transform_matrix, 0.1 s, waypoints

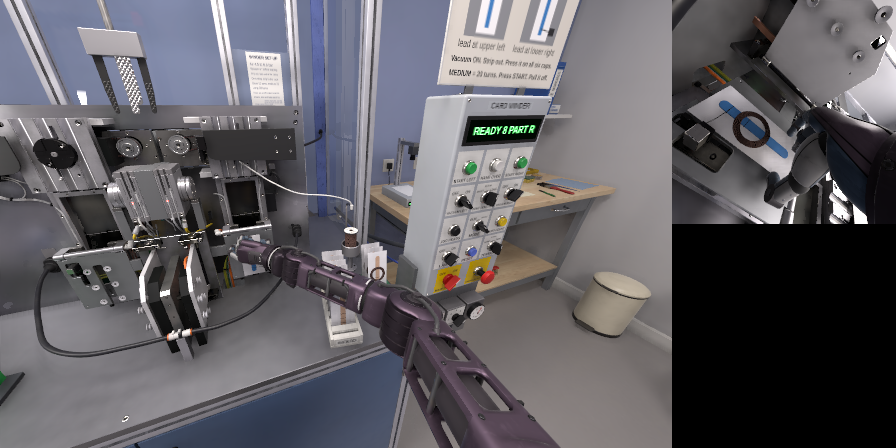R 757 -3 162, 100 0 0, 0 100 1, 36, tips 12 6 94, 13 73 95, 5 37 62, -9 33 56, -18 33 50. Base. Head -20 26. Camera 138 -33 496, 85 -31 -44, -34 -94 0
matrix: 0.003 -0.003 1.000 0.757 0.010 1.000 0.003 -0.003 -1.000 0.010 0.003 0.162; gripper: 0.036; thumb: 0.012 0.006 0.094; index: 0.013 0.073 0.095; middle: 0.005 0.037 0.062; ring: -0.009 0.033 0.056; little: -0.018 0.033 0.050
base: 0.000 0.000 0.000
head: -0.350 0.449

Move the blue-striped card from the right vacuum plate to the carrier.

matrix: 0.003 -0.002 1.000 0.758 0.010 1.000 0.002 -0.003 -1.000 0.010 0.003 0.162; middle: 0.005 0.037 0.063; little: -0.018 0.033 0.051
base: 0.000 -0.001 0.000
head: -0.344 0.452
